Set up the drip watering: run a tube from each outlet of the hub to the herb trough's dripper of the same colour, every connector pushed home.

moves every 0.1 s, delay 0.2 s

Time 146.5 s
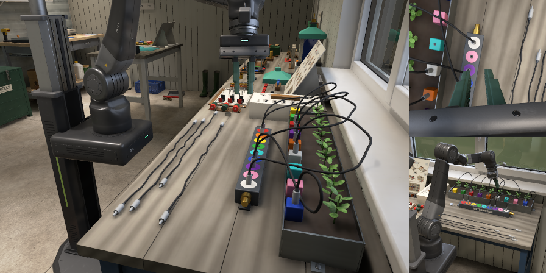C523 R520545427500597476400501504019e452460498

R482510559525506499500
R485513560525506498500
R488516561525506498500
R490518561524506497500
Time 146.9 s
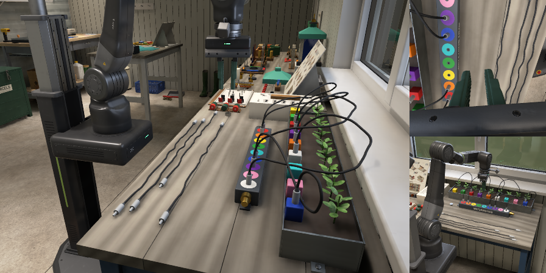C523 R513548452502599511401500513019e446457502

R493520561523505497500
R496523561522505496500
R498527560521505496500
R499531558519505496500
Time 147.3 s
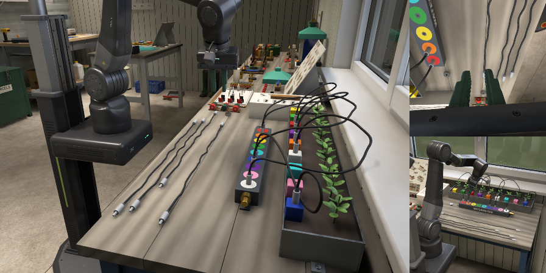C523 R511557478509591542402500520019e443456504

R501535555517504496500
R503539550515504497500
R503540542512503497500
R503539533509503498500
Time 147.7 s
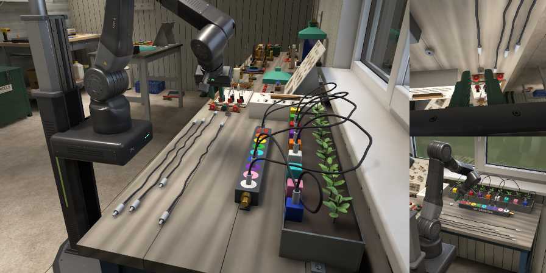C523 R512571501517577561403500526019e449458503

R503536524506502498500
R502531516
R501521509
R500509504
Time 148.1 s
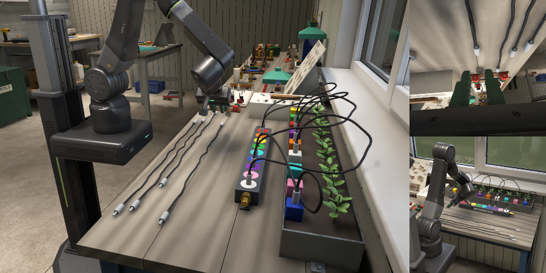C523 R513587512520571568404500529019e462464500

R499502501
hold
hold
hold
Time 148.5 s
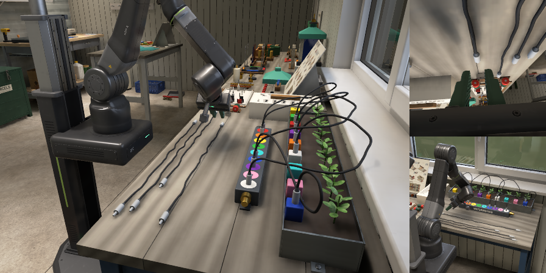C523 R514589513520571568404500529019e464465499

hold
hold
R500500500
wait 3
R500503506
R502508513500499500500
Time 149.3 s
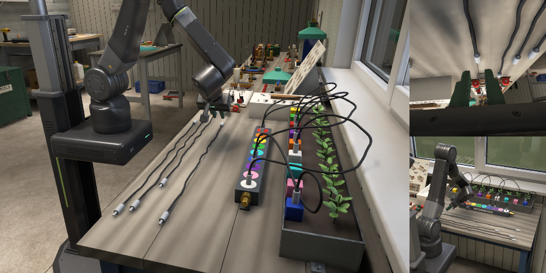C523 R514589513520571568404500529019e464466499

R504513518
R505515519500499500500
R505516518500499500500
R504516515
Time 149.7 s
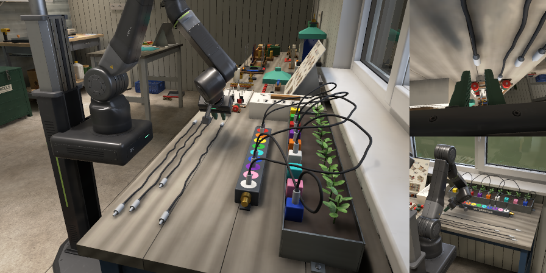C523 R516594519519571568404500528019e469468501

R502515512
R501513508
R500509504
R500505501
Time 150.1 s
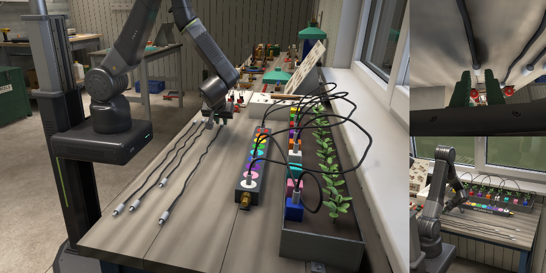C523 R517601524519571568404500527019e475472502

R499502500
hold
R499500500500500500481
hold
hold
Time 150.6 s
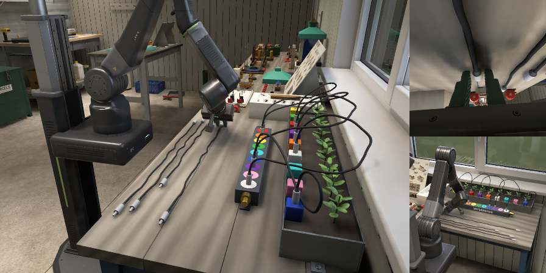C523 R517602524519570568404500527019e476473502

hold
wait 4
R499489497
R499477493498499500500
R502468485493497501500
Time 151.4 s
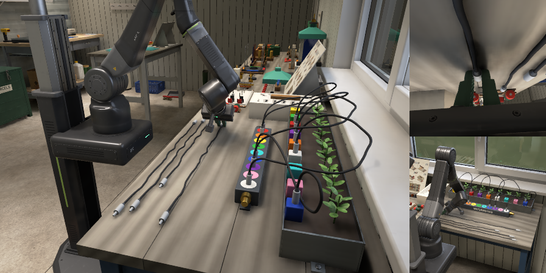C523 R517602524519570568404500527011e475472502

R505465477488495503500
R509465469482492504500
R511468464477490504500
R513474464474489503500
